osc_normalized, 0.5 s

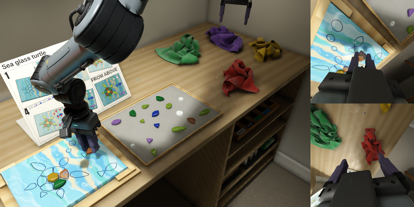R 130 -320 255, 0 0 -100, -94 -34 0, 94. L 207 469 75, -13 -5 -99, -94 -31 14, 23. Base. Camera -329 829 708, 49 -63 -61, -79 -61 -1

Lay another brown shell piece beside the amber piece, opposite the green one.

[0.000, 0.000, 0.000, 0.000, 0.000, 0.000, -1.00, 0.326, 0.607, -0.027, -0.006, 0.093, -0.519, 0.80, 0.000, 0.000, 0.000]
